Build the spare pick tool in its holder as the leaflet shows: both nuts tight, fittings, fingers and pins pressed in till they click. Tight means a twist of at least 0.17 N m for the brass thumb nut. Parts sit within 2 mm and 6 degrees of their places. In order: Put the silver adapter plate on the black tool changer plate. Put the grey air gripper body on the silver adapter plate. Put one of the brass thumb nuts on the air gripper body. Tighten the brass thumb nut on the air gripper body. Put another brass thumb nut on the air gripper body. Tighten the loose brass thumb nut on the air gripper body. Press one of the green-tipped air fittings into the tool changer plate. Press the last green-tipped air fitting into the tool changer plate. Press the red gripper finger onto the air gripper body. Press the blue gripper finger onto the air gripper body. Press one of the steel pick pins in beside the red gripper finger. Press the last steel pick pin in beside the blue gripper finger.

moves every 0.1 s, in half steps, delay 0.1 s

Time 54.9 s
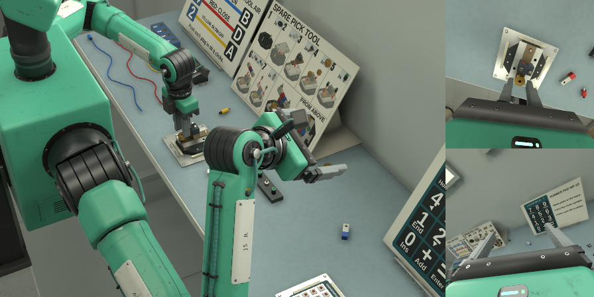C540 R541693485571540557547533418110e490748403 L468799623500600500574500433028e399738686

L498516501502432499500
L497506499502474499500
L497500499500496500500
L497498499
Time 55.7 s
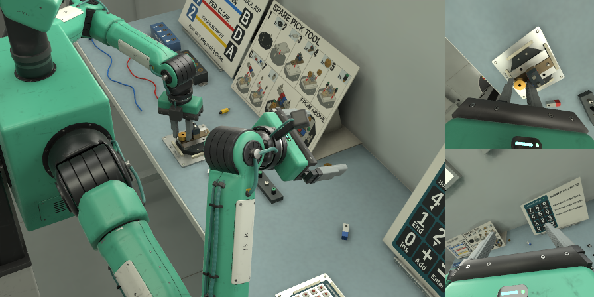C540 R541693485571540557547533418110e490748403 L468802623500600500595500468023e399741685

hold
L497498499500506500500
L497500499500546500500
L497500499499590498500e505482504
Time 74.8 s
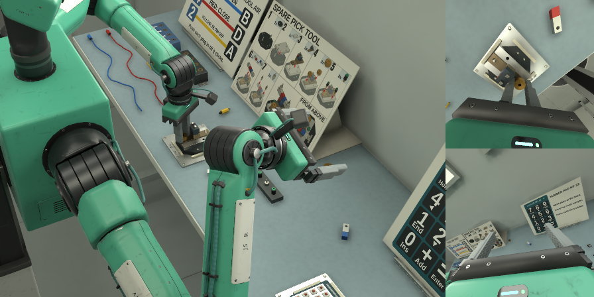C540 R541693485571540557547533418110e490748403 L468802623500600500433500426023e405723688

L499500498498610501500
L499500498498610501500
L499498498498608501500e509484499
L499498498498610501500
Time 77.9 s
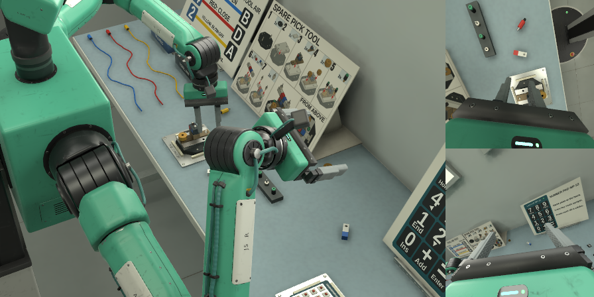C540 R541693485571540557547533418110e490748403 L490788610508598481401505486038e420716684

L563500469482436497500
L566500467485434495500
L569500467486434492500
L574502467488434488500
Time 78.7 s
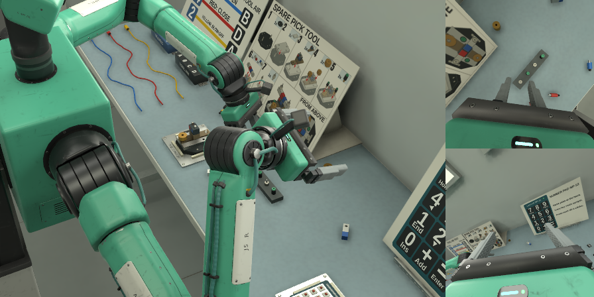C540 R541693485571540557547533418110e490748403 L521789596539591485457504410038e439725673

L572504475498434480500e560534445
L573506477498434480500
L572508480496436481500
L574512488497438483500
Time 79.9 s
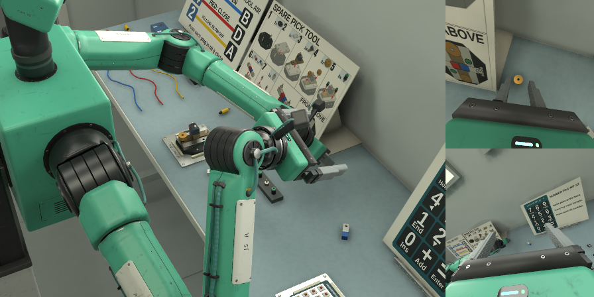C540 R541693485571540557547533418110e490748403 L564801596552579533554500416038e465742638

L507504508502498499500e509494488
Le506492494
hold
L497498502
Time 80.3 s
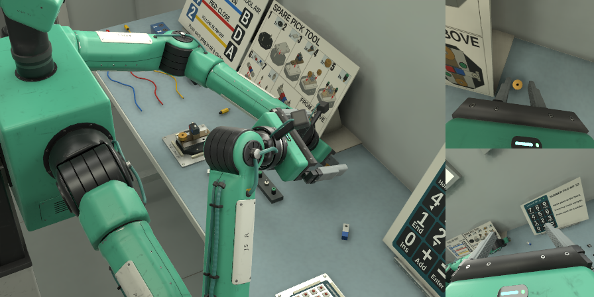C540 R541693485571540557547533418110e490748403 L566803597552578534555500416038e466742637

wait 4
L497496502
hold
hold
hold
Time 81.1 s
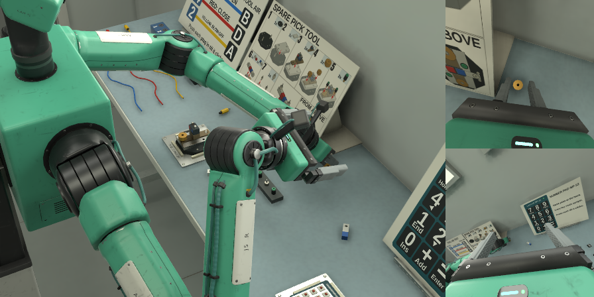C540 R541693485571540557547533418110e490748403 L566802597552578534555500416038e465741637

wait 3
L500510504500504500500
L501524506500510500500
L499530505
L498526504
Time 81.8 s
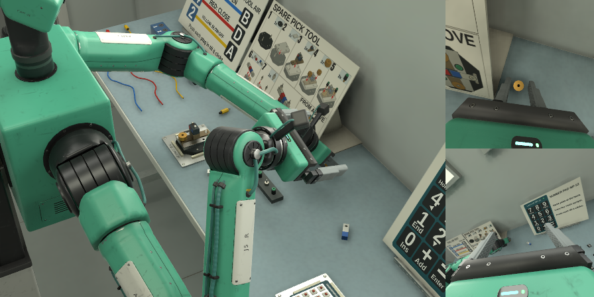C540 R541693485571540557547533418110e490748403 L566807598553578532551500414038e465743637

L497518499
L497510499
hold
hold
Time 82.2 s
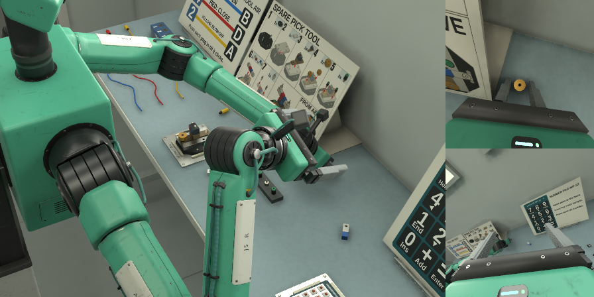C540 R541693485571540557547534418110e490748403 L566810598553578532551500414038e464745637

L498498501500500500462
hold
hold
hold
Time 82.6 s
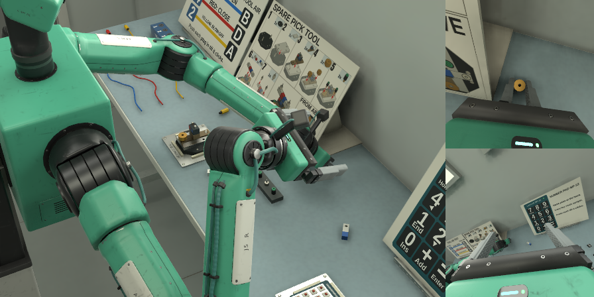C540 R541693485571540557547533418110e490748403 L567810598553578532551500414023e464745636

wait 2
L493482497
L488468488
L474468464
L455478438500498500500
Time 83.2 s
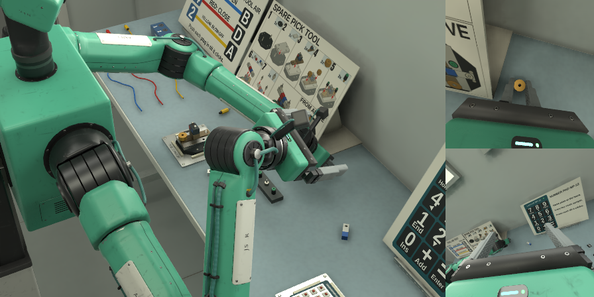C540 R541693485571540557547533418110e490748403 L565806596553578532551500414023e465743637

L444486419500496500500
L441494414500494500500
L441500414
L445504421500496500500
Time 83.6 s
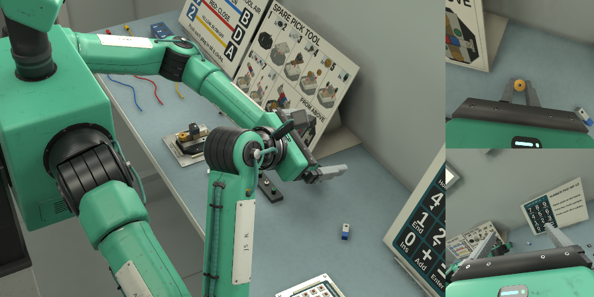C540 R541693485571540557547533418110e490748403 L555804581553578533553500415023e466745634

L458510439
L472520461e511500472
L484520482e513486483
L494514494500498500500e510486489
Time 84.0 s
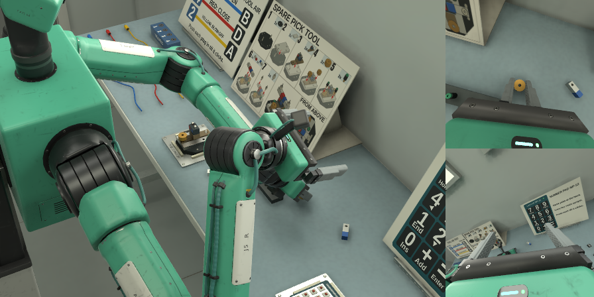C540 R541693485571540557547533418110e490748403 L546807567552578534555500416023e468746627

L497512499e505496492
L498508501500500500500
hold
hold
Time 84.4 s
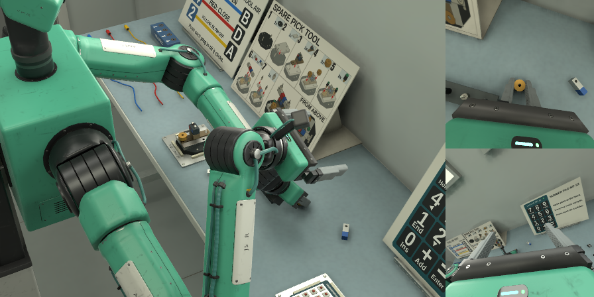C540 R541693485571540557547533418110e490748403 L546810567552578535555500417023e469746626

hold
L498498501500500500519
hold
hold
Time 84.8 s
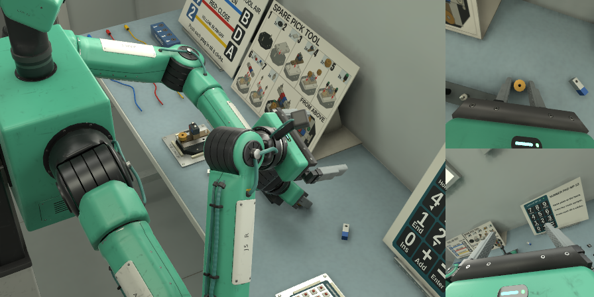C540 R541693485571540557547533418110e490748403 L546810567552578535555500417042e469746626

hold
L497498502
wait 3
L497482499
L497466499498500501500
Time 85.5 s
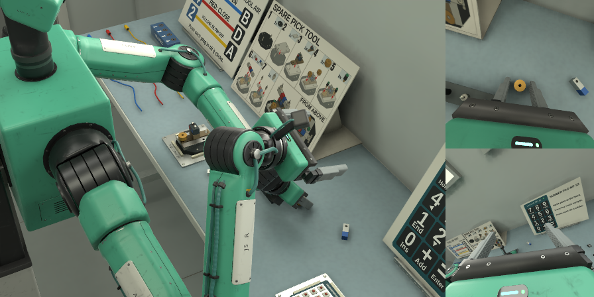C540 R541693485571540557547534418110e490748403 L546809567552578534555500417042e469746626

L498452501492500510500
L496450500486500523500
L495466499474500539500
L495488499466500551500
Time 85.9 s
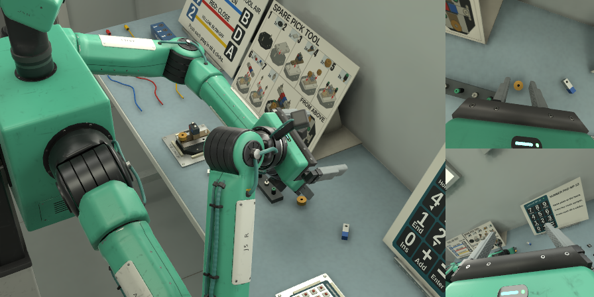C540 R541693485571540557547533418110e490748403 L546800567538589526555500417042e470741628

L495498499462500553500
L493500497465500550500
L493506497475502536500
L495514499486502520500
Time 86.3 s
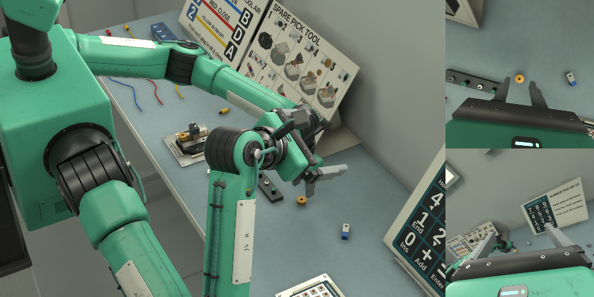C540 R541693485571540557547533418110e490748403 L545801566504600503555500416042e470743625

L496516500494500509500
L496512500
hold
hold
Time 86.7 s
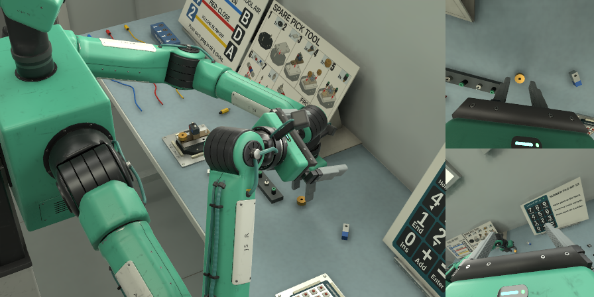C540 R541693485571540557547533418110e490748403 L545804566500600500555500416042e470744624

hold
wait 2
L498510501
L498522501
L498528501
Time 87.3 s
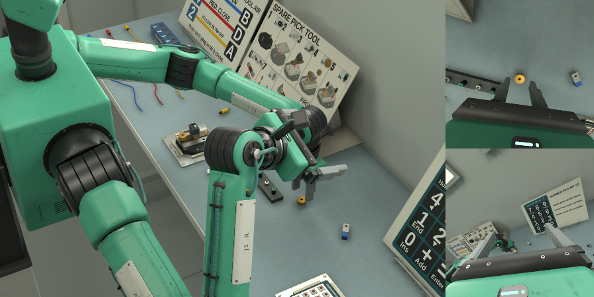C540 R541693485571540557547533418110e490748403 L545805566500600500555500416042e470745623

L497526502
L497516502
L498508501
L498502501
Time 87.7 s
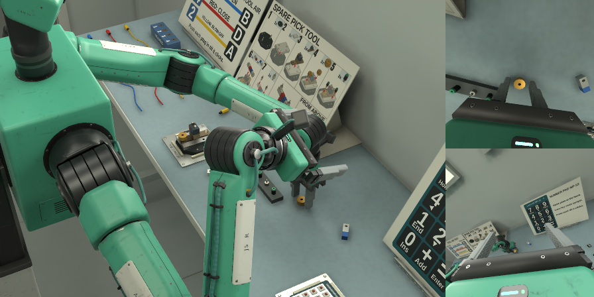C540 R541693485571540557547534418110e490748403 L545810566500600500555500416042e470747623

hold
L497498502500500500460
L497498502500500500460
L498498501500500500461
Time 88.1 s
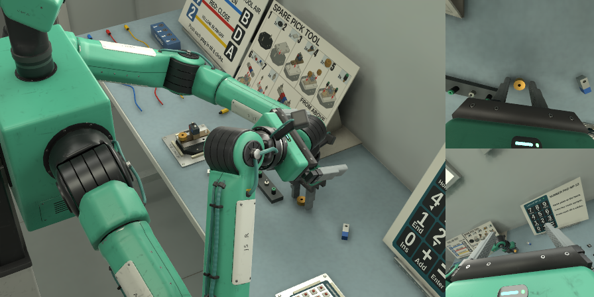C540 R541693485571540557547533418110e490748403 L545811566500600500555500416039e470747623

hold
hold
hold
L496480500
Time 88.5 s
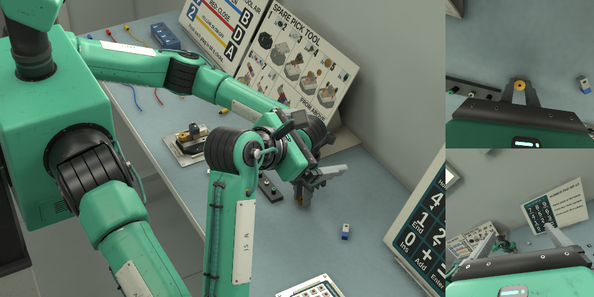C540 R541693485571540557547533418110e490748403 L545811566500600500555500416023e470747622

L497460502
L495438503
L491426505500498500500
L483420515500496500500
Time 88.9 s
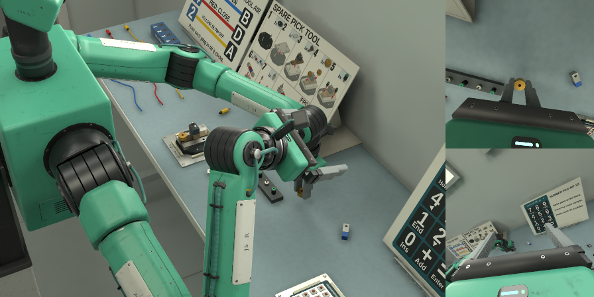C540 R541693485571540557547534418110e490748403 L545799567500600500555500417023e471742626

L472428527500492500500
L452448548500486500500
L434468568500480500500
L426486578499478503500
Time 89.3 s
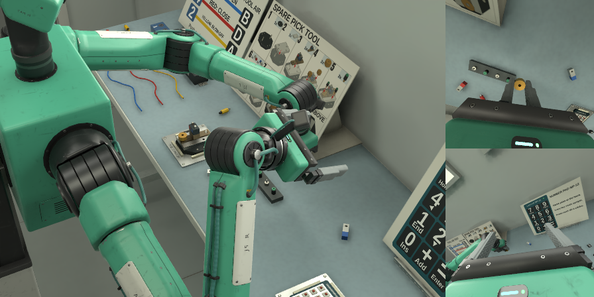C540 R541693485571540557547534418110e490748403 L536788576501600500563499423023e465739639

L420496581499476503500
L420500581501476502500
L419500579500476500500
L419500579500476500500
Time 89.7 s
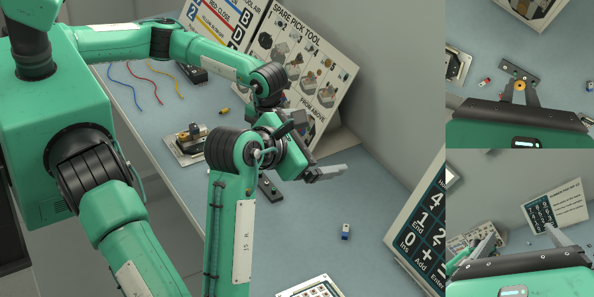C540 R541693485571540557547534418110e490748403 L520787593501600500576499435023e451741657

L420500581501476502500
L420500581499476503500
L420500581499476503500
L420500581501476502500
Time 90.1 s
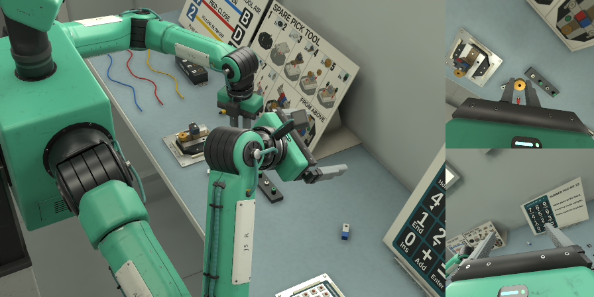C540 R541693485571540557547534418110e490748403 L503787610500600500586500449023e433742672

L420502581501476502500
L423506577500478500500
L430514570500480500500
L449528552500486500500
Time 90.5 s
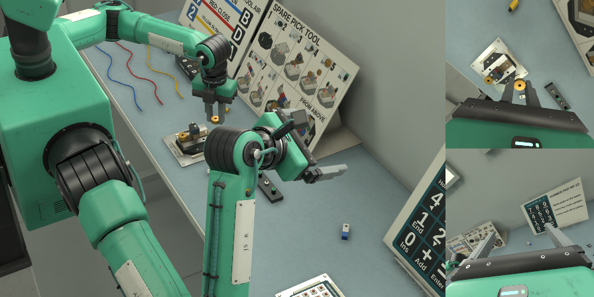C540 R541693485571540557547533418110e490748403 L488789626500600500593500464023e412741682

L468540531500490500500
L483538515
L494530506
L498518501
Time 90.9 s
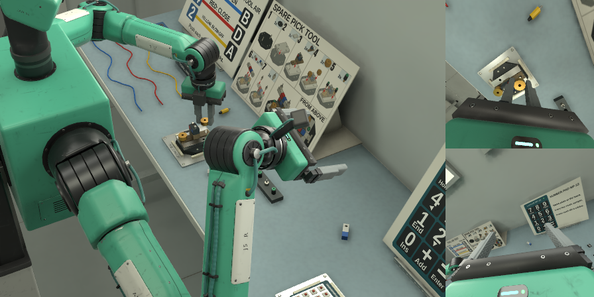C540 R541693485571540557547533418110e490748403 L483797631500600500595500468023e405743683

L497510499
hold
hold
hold
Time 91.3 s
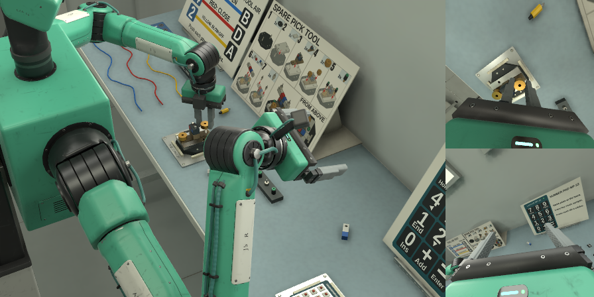C540 R541693485571540557547533418110e490748403 L483798631500600500595500468023e405744683

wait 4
L498504501
L500510500498500501500
L500510500
L498506501
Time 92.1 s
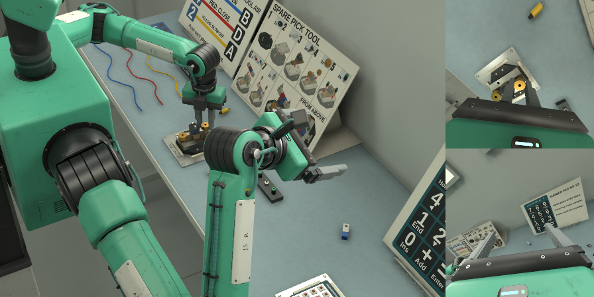C540 R541693485571540557547533418110e490748403 L484800631500600499595500468023e405745683

L497504499
L497504499
L497504499
L497504499
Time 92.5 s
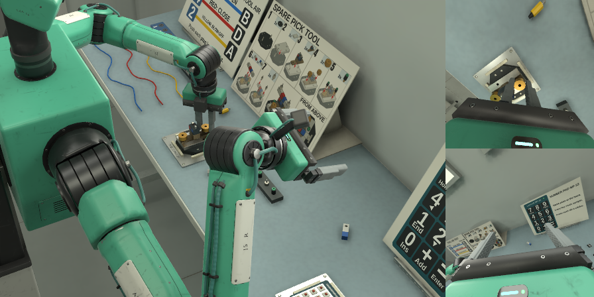C540 R541693485571540557547533418110e490748403 L484801631500600499595500468023e405745683

hold
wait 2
L497502499500548500500
L497502499500594500500
L497502499500614500500
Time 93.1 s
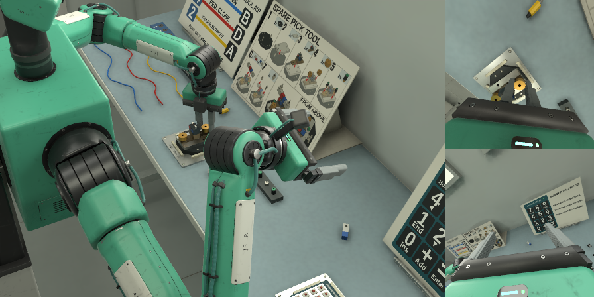C540 R541693485571540557547533418110e490748403 L484801631500600499590500456023e405745683

L497502499500616500500
L497502499498618501500
L497502499498616501500
L497502499500616500500e509480504
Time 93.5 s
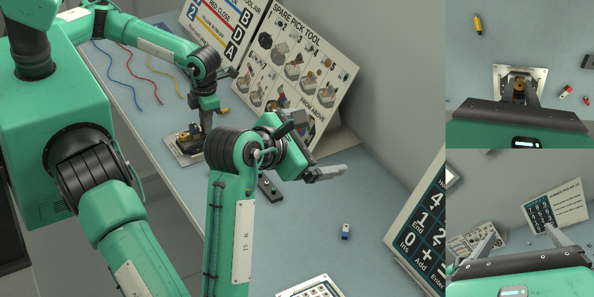C540 R541693485571540557547533418110e490748403 L484801631499600500527500404023e407741684

L497502499500618500500
L497502499498616501500
L497502499498616501500
L497502499500616500500e508482502
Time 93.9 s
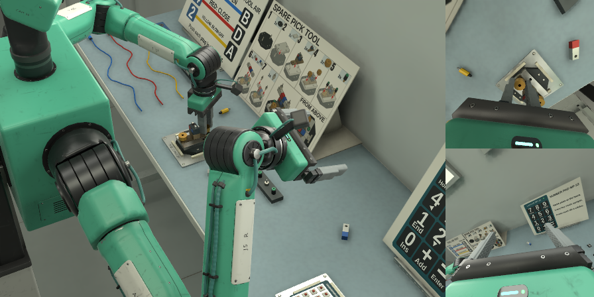C540 R541693485571540557547533418110e490748403 L484801630500600501437500423023e408736685

L497502499500616500500
L497502499498616501500
L497502499500618500500
L497502499500618500500
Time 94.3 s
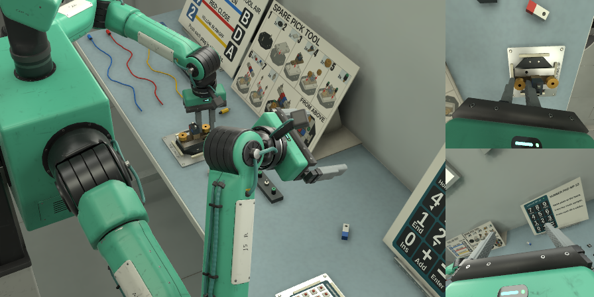C540 R541693485571540557547533418110e490748403 L484801630500600501400500498023e409733685

L497502499498616501500e508480502
L497502499500618500500
L497502499500616500500
L497502499500616500500
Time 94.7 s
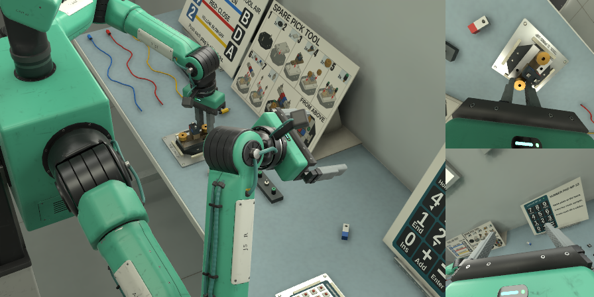C540 R541693485571540557547533418110e490748403 L483801630501600501426500567023e409730686

L499502498500616500500
L499502498500616500500
L497502499500608500500e509484499
L497502499500570500500
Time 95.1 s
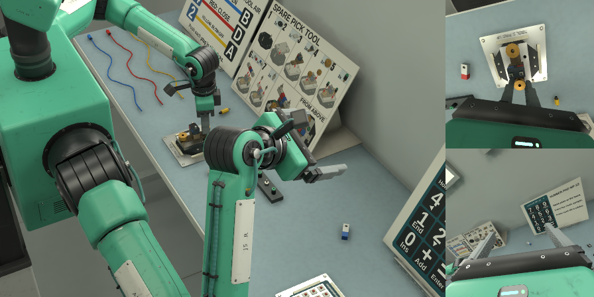C540 R541693485571540557547533418110e490748403 L483801631501600500501500600023e410727686

hold
hold
hold
L499502498500500500510
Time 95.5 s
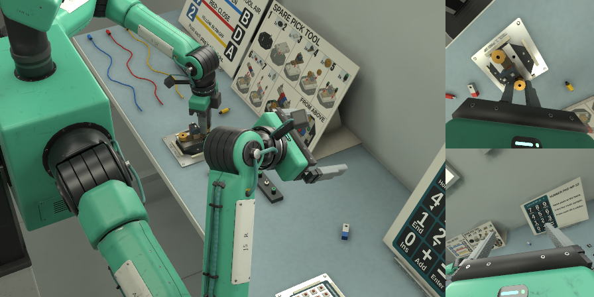C540 R541693485571540557547533418110e490748403 L483801631501600500532500595023e410725687

L499502498500500500505
hold
L497500499
L497490499500474500500
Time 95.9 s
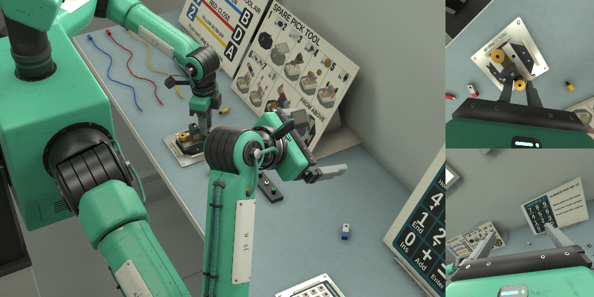C540 R541693485571540557547533418110e490748403 L484802630501600500532500595028e410726686

L498476501501430502500
L498470501501398502500
L497474499500386500500
L497480499500382500500e498500501
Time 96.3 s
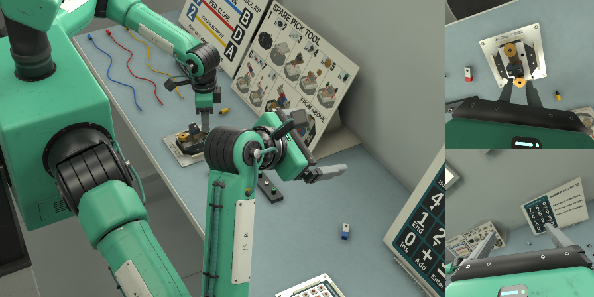C540 R541693485571540557547533418110e490748403 L484798630500600500489500599028e410726686

L498482501500382500500
L498488501500386500500
L498494501500386500500
L498498501500384500500
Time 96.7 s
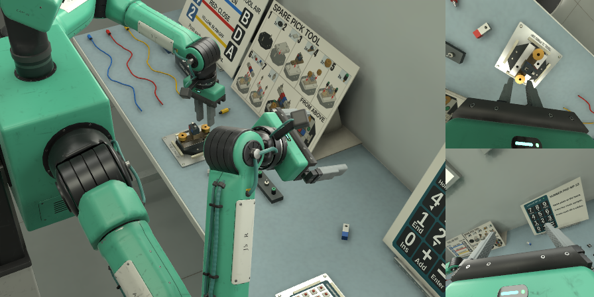C540 R541693485571540557547533418110e490748403 L484795630500600500412500547028e409727686

L497498499500382500500
L496500500502386499500
L498498501502384499500e499510498
L498498501500386500500
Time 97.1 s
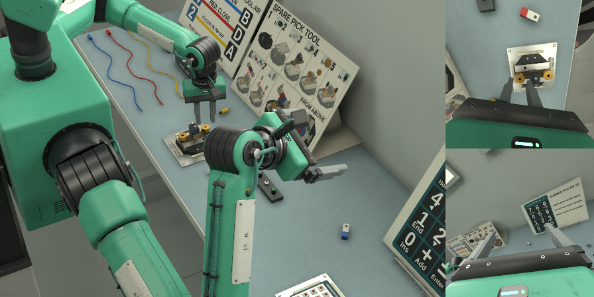C540 R541693485571540557547533418110e490748403 L484795630500600500407500464028e409730686

L498498501500384500500
L497500499502384499500
L497500499502384499500
L497504499500386500500e499510498
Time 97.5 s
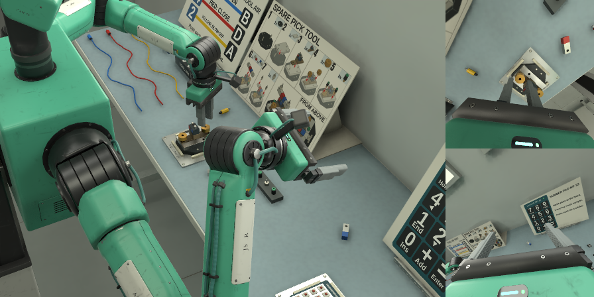C540 R541693485571540557547533418110e490748403 L484794630500600500467500406028e408734685

L498510501500384500500
L498514501502384499500
L496516500502386499500
L498518501502386499500
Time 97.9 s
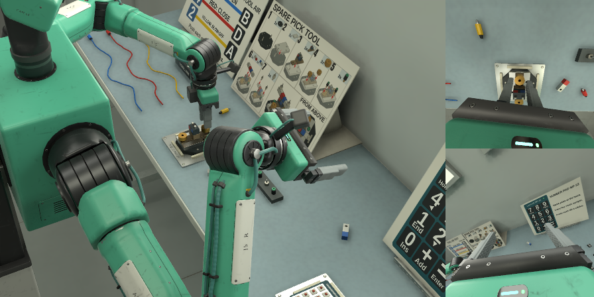C540 R541693485571540557547533418110e490748403 L484797630500600500550500413028e407738685

L498524501500386500500
L498522501500408500500
L496512500500454500500
L497500499
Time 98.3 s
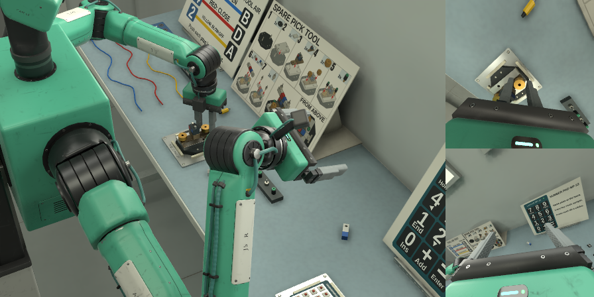C540 R541693485571540557547533418110e490748403 L484801630500600500593500464028e406742683

hold
hold
L498500501502500499472
hold
